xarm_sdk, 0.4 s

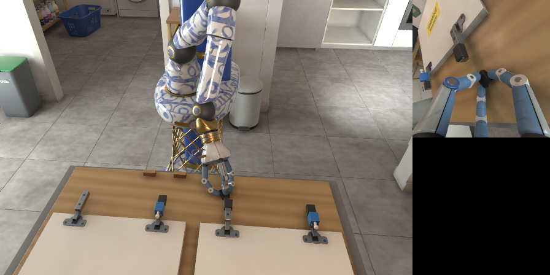R 524 260 831, 57 39 -72, -60 -41 -69, 20, tips 0 -10 147, 20 11 147, -19 11 147. Base. Camera 1161 354 1549, -76 -18 -62, -23 97 0
arm.set_servo_cartesian([523.6, 259.5, 831.2, -136.3, 0.1, -55.8])
arm.set_gripper_position(121)
arm.move_thumb(0.0, -10.1, 146.8)
arm.move_index(19.8, 11.3, 146.7)
arm.move_middle(-18.6, 10.6, 147.0)
base.move(0.0, 0.0, 0.0)

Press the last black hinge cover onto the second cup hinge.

arm.set_gripper_position(54)
arm.move_thumb(0.0, -4.0, 144.8)
arm.move_index(13.8, 7.3, 144.7)
arm.move_middle(-11.6, 6.6, 144.0)
base.move(-0.1, -0.1, 0.0)
